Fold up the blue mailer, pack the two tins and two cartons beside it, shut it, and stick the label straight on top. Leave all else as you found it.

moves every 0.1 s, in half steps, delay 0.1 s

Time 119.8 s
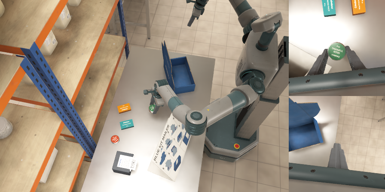C558 R566825597475597507526500597000e631781660 L497872458480598495474499597057e549786388

L535352546e507424526
L545356547500502500500e508424528
L570376546499504498500e513432520
L597400544e514442515
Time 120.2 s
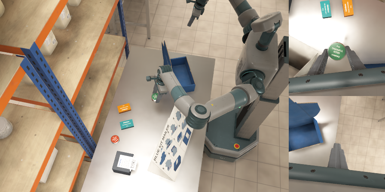C558 R566825597475597507526500597000e631780660 L504846467480598496476499597057e552771392

L624438539499504498500e515452509
L642466533e515462505
L654488530500504500500e511468507
L654498533e504468521
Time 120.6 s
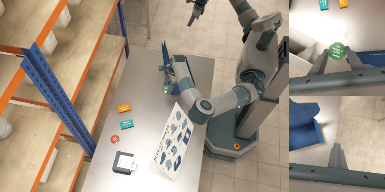C558 R566825597475597507526500597000e631781660 L525838473479598496478500598057e555764393

L634500559501504497500e488460557
L605502588e472456597
L558502622501504497500e458460631
L514502642e452472649
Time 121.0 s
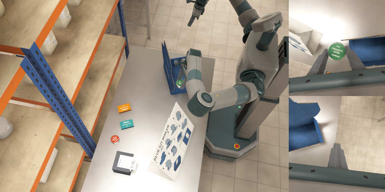C558 R566825597475597507526500597000e631780660 L543838483479598496480500598057e553758400

L485502652502504499500e454486655
L472506650e459500652
L472530639503504501500e463516642
L475562621503504501500e463536623
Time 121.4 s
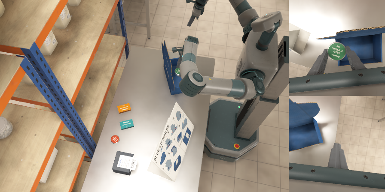C558 R566825597475597507526500597000e631780660 L541838507480598496481501598057e546754424

L482602581e462558596
L488632545503504501500
L496650516
L499648503503504501500
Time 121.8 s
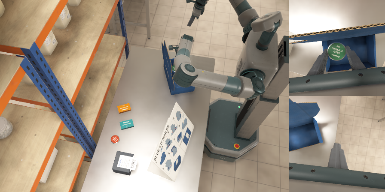C558 R566825598475597506526500597000e631780660 L538855521480598496483501599057e540761442

L502608496
L502558496
hold
hold
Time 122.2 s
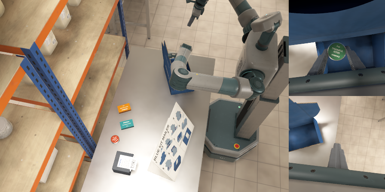C558 R566825597475597507526500597000e631780660 L537872521480598497485500599057e535773446

hold
hold
hold
hold
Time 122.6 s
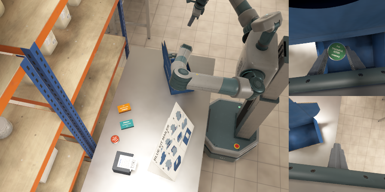C558 R566825597475597506526500597000e631780660 L538872521480598497485500599057e535774446

hold
L502498496
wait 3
L501542497e493524511
L501586497e485552518
L501620497
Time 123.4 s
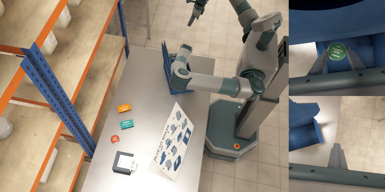C558 R566825597475597506526500597000e631780660 L538873521480598497485499599057e535774446

L501624497
L501606497
L502584496
L503556498
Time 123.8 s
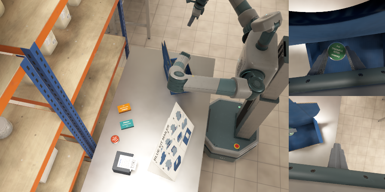C558 R566825597475597506526500597000e631780660 L537893521480598497485500599057e532787450

L503536498
hold
L502506499500500500512
hold
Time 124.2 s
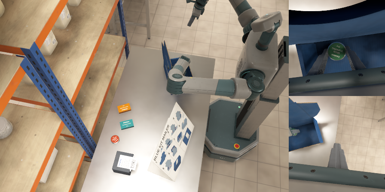C558 R566825597475597506526500597000e631780660 L537900521480598497485500599057e531793451

hold
hold
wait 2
L501452497e505466497
L501406497e511432487
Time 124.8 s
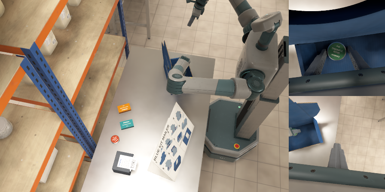C558 R566825597475597506526500597000e631780660 L537901521480598497485500599069e531793451

L501368497e516406476
L503356498e520404476
L503350498499500503500e525404475
L501346497499498503503e530402477
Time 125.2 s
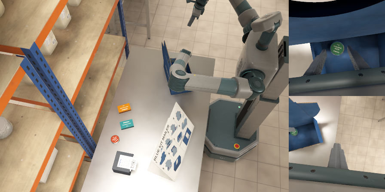C558 R566825597475597506526500597000e631780660 L537877521479598497485499599069e534776447

L501344497498498504500
L501342497498498504500
L503342498498498504500
L502342496499498505503e542414481
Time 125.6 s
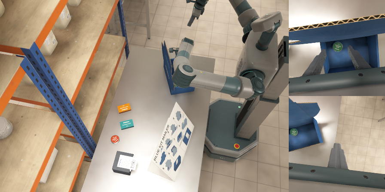C558 R566825597475597506526500597000e631780660 L537855521477597497484500599072e539764444

L501342497e544416485
L501342497499498505500e547420485
L496344493499498505500e546428484
L487350482499496505504e543440478
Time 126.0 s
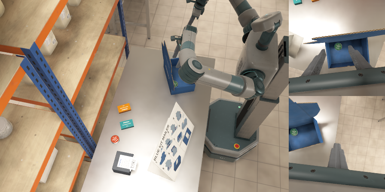C558 R566825597475597506526500597000e631781660 L537826521474597496483500599075e548747440

L461378456499496505500e531462455
L432412427499496505500e519486435
L407450402499498505500
L394476391499498505503
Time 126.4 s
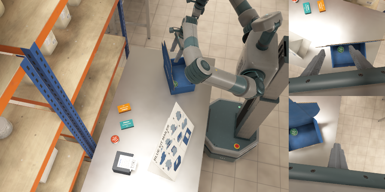C558 R567825597475597506526500597000e631780660 L530810514472596495481500598079e552742434

L389492387499498505500
L389498387497498507500e498538419
L391498386497498507500e501536425
L392498388497498507503e502534431
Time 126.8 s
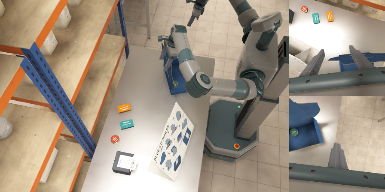C558 R566825597475597506526500597000e631781660 L512808496470595494480500598082e552747419

L392500388499498505500e501536436
L389500387499496505500
L389504387499496505500
L390510389498498508500
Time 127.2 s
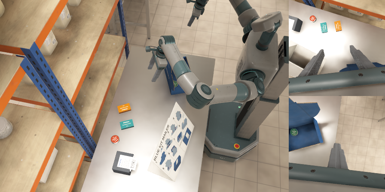C558 R566825597475597507526500597000e631780660 L494808477468594493479500598085e553753407

L395528393498498508500
L401552399498498508503e494548464
L410578407498498508500
L417598415498498508500
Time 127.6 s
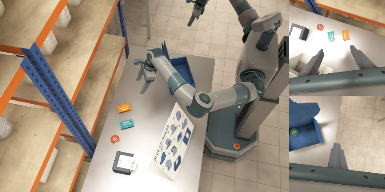C558 R566825597475597507526500597000e631780660 L475816458464593492478500597088e552762398

L424608422
L426614425500498507500
L426614425500498507500
L426616425500496507503
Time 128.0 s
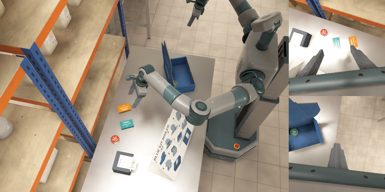C558 R566825597475597507526500597000e631780660 L463831447462592491477500597088e551770394

L426614425500498507500e482560497
L427614427500498507500
L426614428500498507500
L426614428500498507500
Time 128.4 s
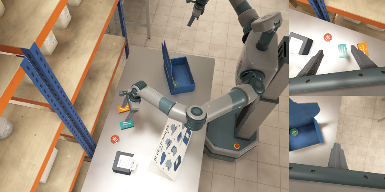C558 R566825597475597507526500597000e631781660 L451851434460591490475500597091e548781392

L426616428498498508500
L426616428
L427614427498498508500
L431608432
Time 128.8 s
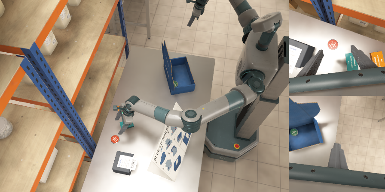C558 R566825597475597507526500597000e631780660 L438870422457590489474500597091e545792394

L450576453
L474540476
hold
hold
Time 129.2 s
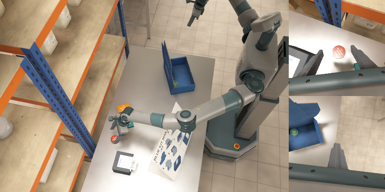C558 R566825597475597507526500597000e631780660 L430882414456589488474500597091e541803399

hold
hold
hold
hold
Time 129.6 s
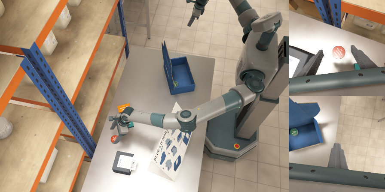C558 R566825597475597507526500597000e631780660 L430882414455589488474500597091e541803399

L503498505
hold
hold
L504498502
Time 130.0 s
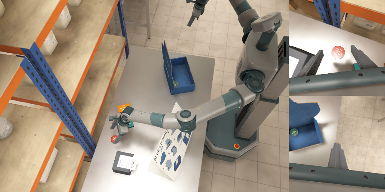C558 R566825597475597507526500597000e631780660 L430882415455589488474500596091e541803399

hold
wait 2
L503536501
L503572501498498501500
L504596500
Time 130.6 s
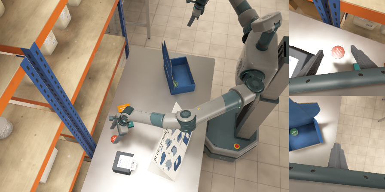C558 R566825597475597507526500597000e631780660 L430883415455589488474500596091e541803400

L502586499
L503562498
L504538500
L504518500
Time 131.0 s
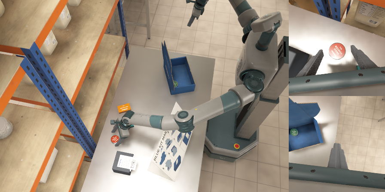C558 R566825597475597507526500597000e631780660 L430898415455588487473500596091e540811403

L503506501
hold
hold
hold
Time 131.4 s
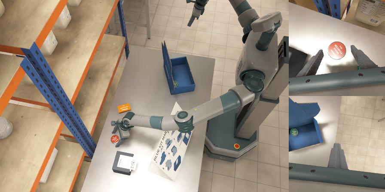C558 R566825597475597507526500597000e631780660 L431901415455588487473500596091e540813403

L503498501501500502460
L503498501501500502460
L504498500500500500460
L503498501500500500490
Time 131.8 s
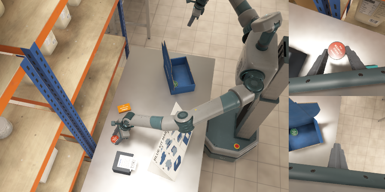C558 R566825597475597507526500597000e631780660 L430901415454588487473500596057e540813403

L503498501500500500490
L503498501500500500490
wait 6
L503498498
hold
hold
L503464498
L507428503
Re498502501 L524396528e510430475
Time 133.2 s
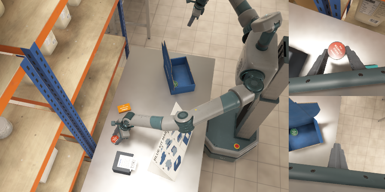C558 R566825597475597507526500597000e631781660 L431899414455588487473500596057e540813403

L545384555500502500500
L562382575
L569382582
L570384584502502499500
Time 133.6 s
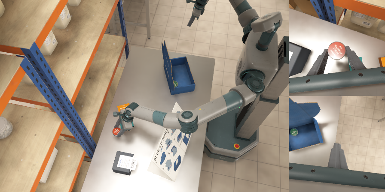C558 R566825597475597507526500597000e631780660 L437880423454588487474500596057e543800397

L568384585
L568384585502502499500
L568382585499502498500e510434508
L568382585499502498500e506432517
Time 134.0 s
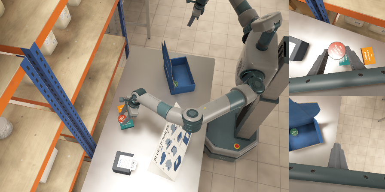C558 R566825597475597507526500597000e631780660 L448862437454588489475499597057e546789393

L568382585499502498500e506430522
L568382585
L568382585501502497500
L568382585
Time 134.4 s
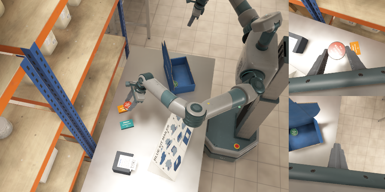C558 R566825597475597507526500597000e631780660 L459843450454588489476500597057e548777395

L569384587500502500500
L570384588500504500500
L570388588e505432553
L576400594e505432558
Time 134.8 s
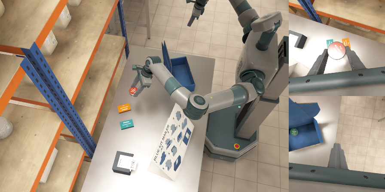C558 R566825597475597507526500597000e631780660 L471822466454588489477500597057e549764402

L583418602e503438566
L591446611500502500500e499448571
L594468616e495458576
L596486619e492462582
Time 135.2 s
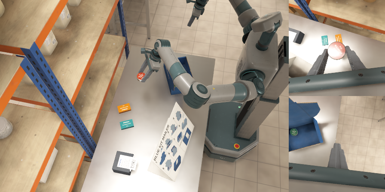C558 R566825597475597507526500597000e631781660 L483812482453588490478500598057e550756409

L597494621501502497500e491466590
L597498621501504497500e493468596
L599500620e496470601
L599498620e499472606
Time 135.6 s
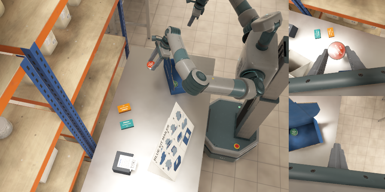C558 R566825597475597507526500597000e631780660 L498811502454588490479500598057e549750423

L599498620500502500500e505474612
L597498621e508476617
L597498621e513478621
L597500621502502499500e518480622
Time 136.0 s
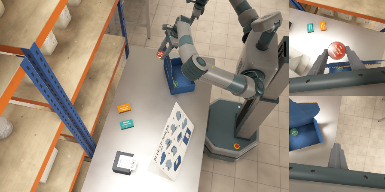C558 R566825597475597507526500597000e631781660 L514811522454588490480500598057e549745441

L598506618502504499500
L589534607
L576566590
L550606559
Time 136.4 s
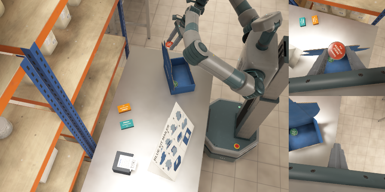C558 R567825597475597506526500597000e631780660 L529813542454588491482500598057e553741461

L528632530502504499500
L511648507e465570538
L505654497
L504654495500502500500
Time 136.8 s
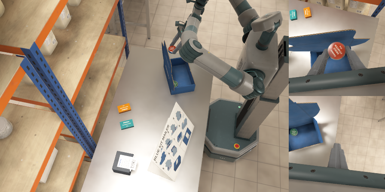C558 R566825597475597506526500597000e631780659 L533835548454588492483500599057e550750472

L505654497
L504654500501504502500
L503644498
L502604496
